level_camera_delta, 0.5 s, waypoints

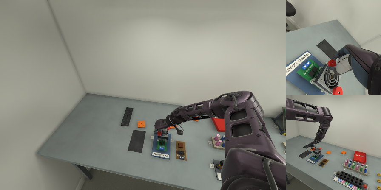R 97 652 392, 0 100 0, -99 0 12, 11, tips 13 24 104, 13 57 105, 5 37 56, -8 33 51, -18 33 46. Base. Camera 758, 0 66 75, 100 0 0

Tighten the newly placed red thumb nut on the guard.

R499499501501638501489t501507499i501494499m500500499r500501498l500500499 B500500500
